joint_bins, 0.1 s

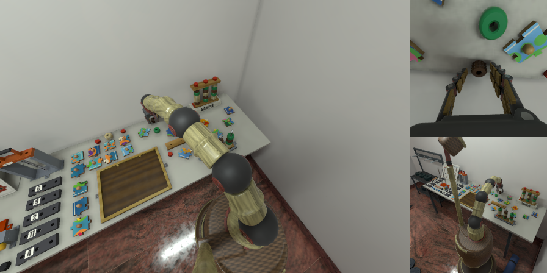R joints -32 44 31 44 -3 36 5, 791 459 37, 37 20 -91, -47 88 0, 60. Torso joints 88. Base. Head -9 56. Camera 50 186 826, 55 -9 -83, -16 -99 1

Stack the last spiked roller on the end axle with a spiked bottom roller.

128 128 128 128 128 128 128 66 128 128 128 128 128 128
